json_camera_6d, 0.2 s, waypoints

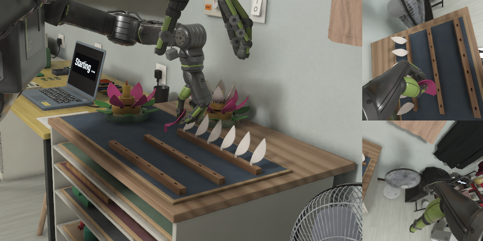R 29 -107 711, -3 96 29, 100 1 9, 96, tips 15 -12 123, 21 106 124, 4 106 125, -13 107 122, -28 104 102. L 1 -6 1316, -48 73 49, -73 -64 25, 0, tips 15 -40 124, 23 -52 125, 5 -51 125, -10 -42 56, -22 -41 51. Base. Camera 493, 4 -95 -29
{"right": {"position": [0.029, -0.107, 0.711], "rotation": [-0.079, -0.292, 0.953, 0.996, 0.009, 0.085], "gripper": 0.096, "thumb": [0.015, -0.012, 0.123], "index": [0.021, 0.106, 0.124], "middle": [0.004, 0.106, 0.125], "ring": [-0.013, 0.107, 0.122], "little": [-0.028, 0.104, 0.102]}, "left": {"position": [0.001, -0.006, 1.316], "rotation": [-0.496, 0.242, -0.834, -0.726, -0.642, 0.246], "gripper": 0.000, "thumb": [0.015, -0.040, 0.124], "index": [0.023, -0.052, 0.125], "middle": [0.005, -0.051, 0.125], "ring": [-0.010, -0.042, 0.056], "little": [-0.022, -0.041, 0.051]}, "base": [0.000, 0.000, 0.000]}

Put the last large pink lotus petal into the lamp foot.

{"right": {"position": [0.029, -0.107, 0.711], "rotation": [-0.079, -0.296, 0.952, 0.996, 0.013, 0.086], "gripper": 0.096, "thumb": [0.015, -0.012, 0.123], "index": [0.021, 0.106, 0.124], "middle": [0.004, 0.106, 0.125], "ring": [-0.013, 0.107, 0.122], "little": [-0.028, 0.104, 0.102]}, "left": {"position": [-0.069, -0.042, 1.390], "rotation": [-0.909, 0.084, -0.409, -0.339, -0.721, 0.604], "gripper": 0.001, "thumb": [0.017, -0.054, 0.118], "index": [0.021, -0.046, 0.122], "middle": [0.006, -0.044, 0.121], "ring": [-0.010, -0.044, 0.055], "little": [-0.022, -0.042, 0.050]}, "base": [0.001, 0.000, -0.001]}
